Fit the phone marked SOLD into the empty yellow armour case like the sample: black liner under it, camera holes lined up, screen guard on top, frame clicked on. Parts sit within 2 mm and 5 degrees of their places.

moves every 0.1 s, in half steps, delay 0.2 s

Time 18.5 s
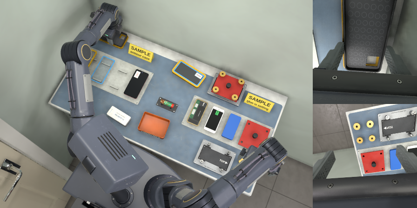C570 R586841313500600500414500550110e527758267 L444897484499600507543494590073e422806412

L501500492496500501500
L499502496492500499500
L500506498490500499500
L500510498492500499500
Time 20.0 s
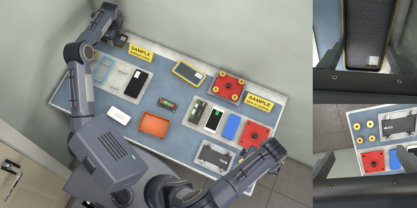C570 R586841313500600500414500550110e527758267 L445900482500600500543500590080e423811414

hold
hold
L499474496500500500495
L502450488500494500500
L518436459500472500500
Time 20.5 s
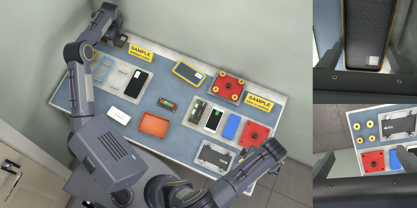C570 R586841313500600500414500550110e527758267 L445900482500600500543500590080e423811414

L535440430500446500500
L544460413500430500500
L544484409500426500500
L544496411500422500500
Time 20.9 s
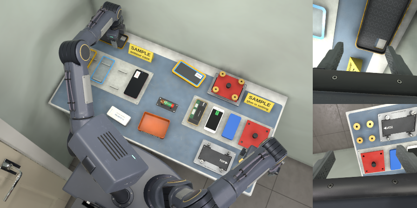C570 R586841313500600500414500550110e527758267 L450887472500600501517500599075e423798408

L542498413498420498500
L541498415498420498500
L542498413500420500500
L544498409500422500500
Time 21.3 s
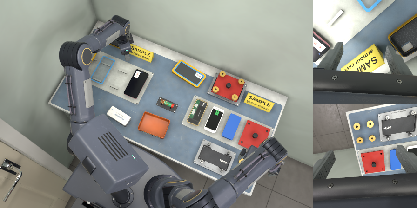C570 R586841313500600500414500550110e527758267 L459887454500600500461500592075e427785398

L545502405500426500500
L542508409500436500500
L537516422498452500500
L524522452498474498500
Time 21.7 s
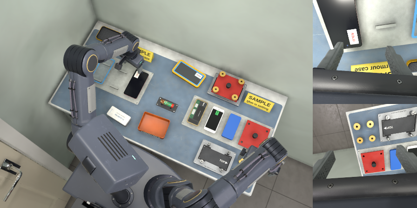C570 R586841313500600500414500550110e527758267 L469887434500600501418499557075e434776389

L511526476
L501518492
L499506496
hold
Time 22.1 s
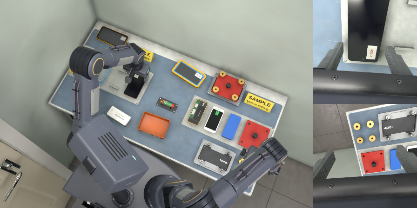C570 R586841313500600500414500550110e527758267 L474892425500600500410500543075e439774386

hold
L498512498
L498524500
L498526500
L500520500
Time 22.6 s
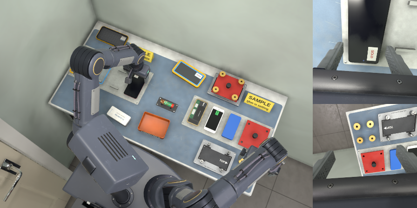C570 R586841313500600500414500550110e527758267 L474893425500600500410500543075e440775387

L500514498
hold
hold
L500500498500500500489
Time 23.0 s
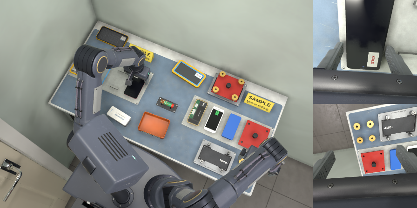C570 R586841313500600500414500550110e527758267 L474898425500600500410500543075e442777390

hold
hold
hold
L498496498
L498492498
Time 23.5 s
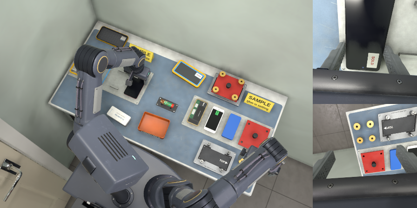C570 R586841313500600500414500550110e527758267 L474898425500600500410500543068e442778390

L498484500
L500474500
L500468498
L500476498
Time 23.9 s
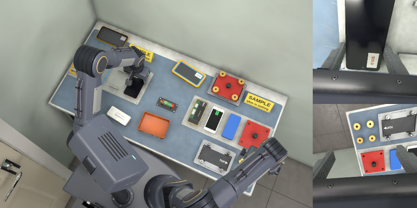C570 R586841313500600500414500550110e527758267 L474897425500600500410500543068e441777389

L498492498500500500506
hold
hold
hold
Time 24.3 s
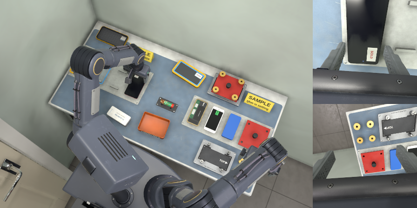C570 R586841313500600500414500550110e527758267 L474893425500600500410500543068e440775387

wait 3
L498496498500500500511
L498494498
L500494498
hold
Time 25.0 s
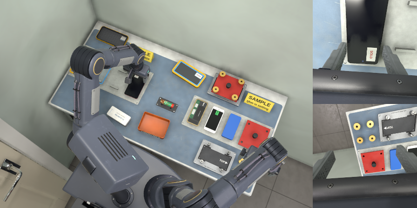C570 R586841313500600500414500550110e527758267 L474893425500600500410500543064e440775387

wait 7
L496500499
hold
L498498500
hold
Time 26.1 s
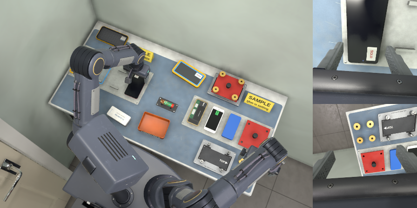C570 R586841313500600500414500550110e527758267 L474892425500600500410500543075e440774387

L500500498
L502512498502498500500
L504524499502496500500
L504526499500496500500
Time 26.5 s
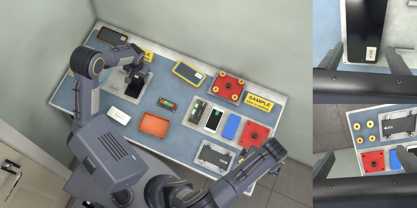C570 R586841313500600500414500550110e527758267 L474892425500600500410500543075e440774387

L500520500
L498512500
L498506500
L500502498
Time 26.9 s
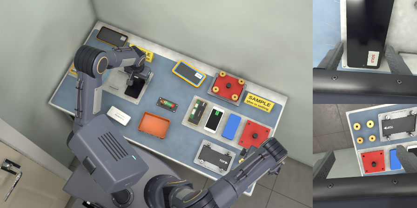C570 R586841313500600500414500550110e527758267 L474897425500600500409500541075e442777389

hold
L500498498500500500489
hold
hold
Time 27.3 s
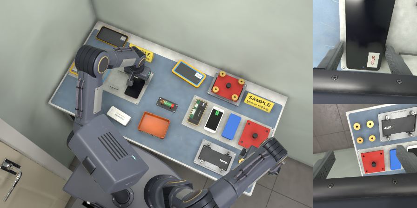C570 R586841313500600500414500550110e527758267 L474898425500600500409500541075e443777390

hold
L498498498
L498492498
L498484498
L500474498
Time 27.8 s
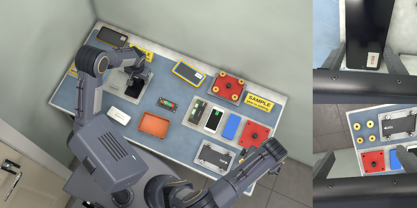C570 R586841313500600500414500550110e527758267 L474898425500600500409500541068e443777390

L500468498
L500476500
hold
hold
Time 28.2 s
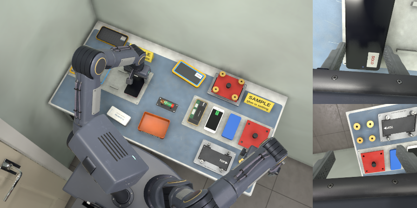C570 R586841313500600500414500550110e527758267 L474893425500600500409500541068e441775387

hold
L493478507500506500500
L483460521500516500500
L466462547500538500500
L449474570500562500500
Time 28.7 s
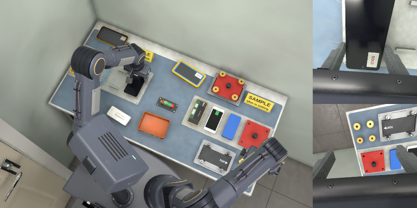C570 R586841313500600500414500550110e527758267 L474891426500600500410500543068e440774387

L444486579500574500500
L450494574500576500500
L453498569502576500500
L453498567502578500500
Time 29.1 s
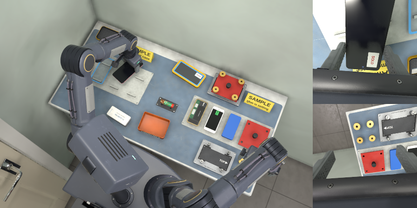C570 R586841313500600500414500550110e527758267 L466885437500600500428500570068e430776390

L451498570500580500500
L451498570500578500500
L448502576502576500500
L446508578502574500500
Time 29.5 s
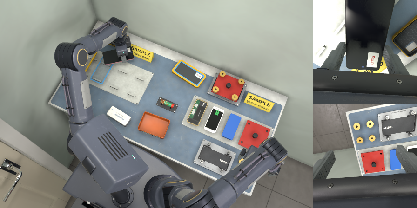C570 R586841313500600500414500550110e527758267 L455885455500600500485500599068e423783397

L453522569500556500500
L461536556502536502500
L478540531502516502500
L492534511
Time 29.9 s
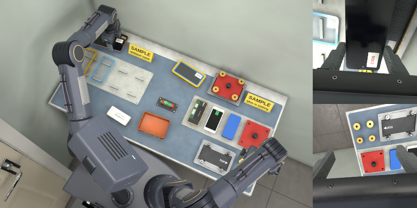C570 R586841313500600500414500550110e527758267 L444888471501600499536501593068e418795405

L498518500
L500504498
hold
hold
